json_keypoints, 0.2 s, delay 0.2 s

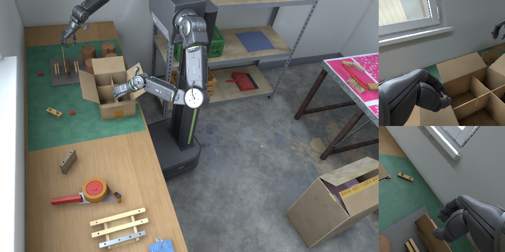R 506 -387 230, -1 0 -100, 99 12 -1, 22, tips 11 22 105, 17 56 105, 3 57 105, -10 58 102, -23 59 92. L 379 73 222, -8 -49 -87, -99 16 0, 7, tips 17 -29 105, 18 -49 105, 3 -49 105, -11 -50 102, -23 -57 92. Base. Camera 730 1180 1336, -39 -52 -76, -87 48 12
{"right": {"points": [506.9, -387.2, 349.6, 485.5, -389.4, 229.7, 526.8, -384.6, 229.4], "thumb": [10.6, 22.3, 104.5], "index": [17.4, 56.4, 105.2], "middle": [3.5, 56.6, 105.5], "ring": [-10.5, 57.7, 102.3], "little": [-23.0, 59.3, 91.8]}, "left": {"points": [388.4, 132.5, 325.8, 365.2, 75.5, 221.9, 392.3, 71.3, 221.8], "thumb": [17.2, -28.9, 104.9], "index": [17.9, -49.1, 105.4], "middle": [3.3, -48.8, 105.5], "ring": [-10.9, -50.2, 101.9], "little": [-23.3, -57.0, 91.7]}, "base": [0.0, 0.0, 0.000]}

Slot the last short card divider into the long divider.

{"right": {"points": [537.3, -461.9, 316.1, 516.4, -458.5, 196.2, 557.5, -465.0, 196.1], "thumb": [10.8, 21.7, 104.3], "index": [17.2, 56.7, 105.4], "middle": [2.9, 56.9, 105.1], "little": [-22.9, 59.1, 91.8]}, "left": {"points": [388.3, 132.7, 325.8, 364.8, 75.8, 221.9, 392.6, 71.5, 221.7], "thumb": [17.2, -28.8, 104.9], "middle": [3.2, -49.1, 105.4], "ring": [-10.9, -50.0, 101.8], "little": [-23.3, -56.9, 91.7]}, "base": [-0.2, 0.1, 0.000]}
